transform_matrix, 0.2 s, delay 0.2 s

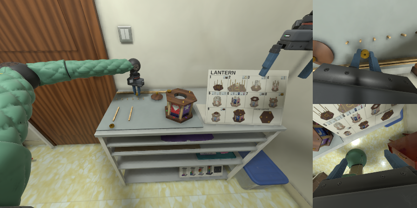R 561 -355 321, 0 0 -100, 0 -100 0, 110. L 805 272 43, 0 0 -100, 16 99 0, 24. Base. Camera 147 14 445, 80 13 -59, 16 -99 0
right matrix: 1.000 -0.001 -0.003 0.561 -0.001 -1.000 -0.002 -0.355 -0.003 0.002 -1.000 0.321; gripper: 0.110
left matrix: -0.987 0.163 0.004 0.805 0.163 0.987 0.004 0.272 -0.003 0.004 -1.000 0.043; gripper: 0.024
base: 0.000 0.000 0.000

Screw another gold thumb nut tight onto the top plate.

right matrix: 1.000 -0.001 -0.003 0.561 -0.001 -1.000 0.000 -0.356 -0.003 0.000 -1.000 0.320
left matrix: -0.975 -0.220 0.002 0.780 -0.220 0.975 0.001 0.176 -0.003 0.000 -1.000 0.089; gripper: 0.021
